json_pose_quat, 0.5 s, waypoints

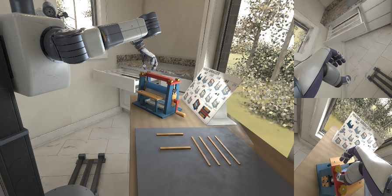R 669 -217 1079, 1 0 -100, 52 -86 1, 37, tips 15 21 124, 24 72 125, 6 73 125, -10 40 66, -21 39 60. L 471 350 1219, 0 0 -100, -98 -20 0, 42, tips 15 -18 125, 21 -75 125, 4 -76 125, -12 -76 122, -27 -78 109. Base. Camera -301 -707 1258, 83 43 -35, 47 -88 4
{"right": {"position": [0.669, -0.217, 1.079], "rotation": [0.002, 0.964, 0.267, 0.002], "gripper": 0.037, "thumb": [0.015, 0.021, 0.124], "index": [0.024, 0.072, 0.125], "middle": [0.006, 0.073, 0.125], "ring": [-0.010, 0.040, 0.066], "little": [-0.021, 0.039, 0.060]}, "left": {"position": [0.471, 0.350, 1.219], "rotation": [0.001, -0.775, 0.632, 0.002], "gripper": 0.042, "thumb": [0.015, -0.018, 0.125], "index": [0.021, -0.075, 0.125], "middle": [0.004, -0.076, 0.125], "ring": [-0.012, -0.076, 0.122], "little": [-0.027, -0.078, 0.109]}, "base": [0.000, 0.000, 0.000]}

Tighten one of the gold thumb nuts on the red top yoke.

{"right": {"position": [0.668, -0.217, 1.097], "index": [0.023, 0.072, 0.125], "little": [-0.021, 0.039, 0.059]}, "left": {"thumb": [0.016, -0.018, 0.124], "index": [0.021, -0.075, 0.126]}}
